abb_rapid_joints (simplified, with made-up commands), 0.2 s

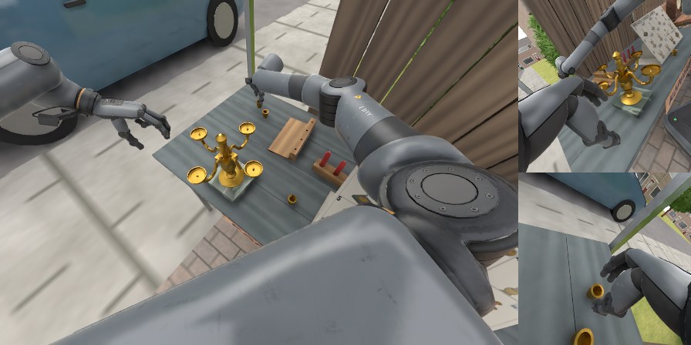R joints 68 39 -80 43 67 -39 40, 798 -319 57, 0 0 -100, 99 -17 0, 46, tips 17 16 123, 26 78 124, 6 78 124, -13 40 67. L joints 75 63 -69 85 141 -73 -58, 553 128 205, -26 -19 -95, 0 98 -20, 67, tips 17 -5 124, 27 -88 125, 6 -88 125, -13 -41 67. Torso joints 592. Base. Head -23 59. Camera 112 -26 591, 47 -20 -86, -39 -92 0
T_ROB_R: MoveAbsJ [68.1,39.4,-79.8,43.0,67.3,-39.2,40.3], v10, fine, tool0;
T_ROB_R: g_MoveTo 45.8;
T_ROB_R: Set_thumb [17.0,15.8,123.2];
T_ROB_R: Set_index [26.4,78.3,124.3];
T_ROB_R: Set_middle [5.6,77.9,124.3];
T_ROB_R: Set_ring [-13.1,40.2,66.9];
T_ROB_L: MoveAbsJ [74.7,63.4,-69.2,85.0,141.0,-72.5,-58.3], v10, fine, tool0;
T_ROB_L: g_MoveTo 67.1;
T_ROB_L: Set_thumb [16.8,-4.6,123.7];
T_ROB_L: Set_index [27.3,-88.2,125.0];
T_ROB_L: Set_middle [5.6,-88.3,124.7];
T_ROB_L: Set_ring [-13.1,-40.5,66.7];
Set_torso [591.8];
Set_base [0.0,0.0,0.0];
Set_head [-22.9,59.1];

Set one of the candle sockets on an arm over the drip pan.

T_ROB_R: MoveAbsJ [67.0,36.3,-79.7,38.6,67.6,-37.2,38.9], v150, fine, tool0;
T_ROB_R: g_MoveTo 46.1;
T_ROB_R: Set_thumb [17.1,15.5,123.2];
T_ROB_R: Set_index [26.5,78.4,124.3];
T_ROB_R: Set_middle [5.6,78.0,124.4];
T_ROB_R: Set_ring [-13.1,40.2,67.0];
T_ROB_L: MoveAbsJ [74.7,63.4,-69.2,85.1,141.1,-72.5,-58.3], v10, fine, tool0;
T_ROB_L: g_MoveTo 67.4;
T_ROB_L: Set_thumb [17.1,-4.6,123.8];
T_ROB_L: Set_index [27.0,-88.4,125.0];
T_ROB_L: Set_middle [5.6,-88.1,124.7];
T_ROB_L: Set_ring [-13.2,-40.5,66.8];
